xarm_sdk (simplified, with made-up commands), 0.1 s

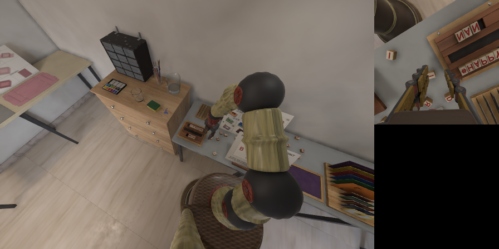R 484 86 84, -1 1 -100, 71 70 -1, 38. Base. Camera 44 201 960, 50 6 -86, 12 -99 0
arm.set_servo_cartesian([483.7, 85.7, 83.8, -179.7, -0.8, 134.8])
arm.set_gripper_position(247)
base.move(0.0, 0.0, 0.0)

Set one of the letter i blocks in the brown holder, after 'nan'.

arm.set_servo_cartesian([484.9, 58.0, 71.2, -179.7, -0.1, 147.3])
base.move(-0.1, 0.0, 0.0)
